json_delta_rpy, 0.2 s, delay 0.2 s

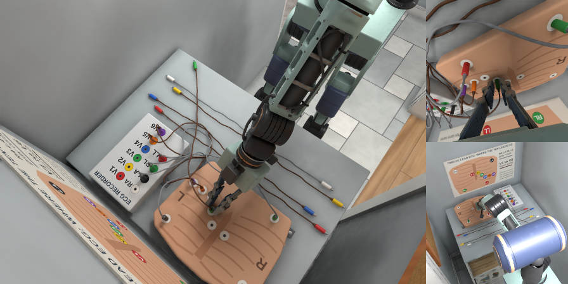R 704 55 73, 57 -10 -82, 20 98 2, 18. Base. Camera 800 171 828, -28 -28 -92, -61 79 -5

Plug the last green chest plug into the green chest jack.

{"arm": {"position": {"x": -19.8, "y": 2.8, "z": 29.2}, "rotation": {"roll": -1.0, "pitch": 2.4, "yaw": 1.5}}}
